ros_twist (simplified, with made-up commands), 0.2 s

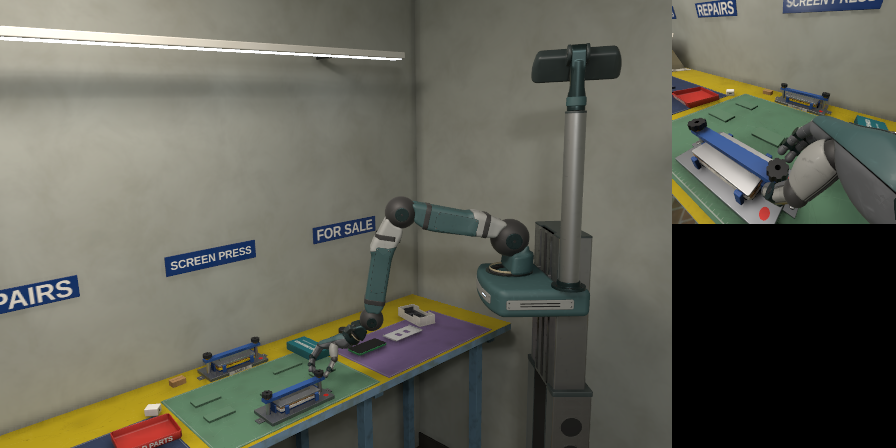R 660 47 82, 36 47 -81, 80 -60 1, 43, tips 15 17 124, 21 76 125, 4 75 125. Base. Camera 465 1654 871, 7 -98 -19, -100 -7 -4

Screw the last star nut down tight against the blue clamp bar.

twist: {linear: {x: 0.004, y: 0.004, z: -0.003}, angular: {x: -0.96, y: 0.50, z: 0.94}}
gripper: {position: 0.042}
thumb: {thumb_x: 0.000, thumb_y: 0.000, thumb_z: 0.000}
index: {index_x: 0.000, index_y: 0.000, index_z: 0.000}
middle: {middle_x: 0.000, middle_y: 0.000, middle_z: 0.000}
cmd_vel: {linear: {x: 0.000, y: 0.000}, angular: {z: 0.00}}
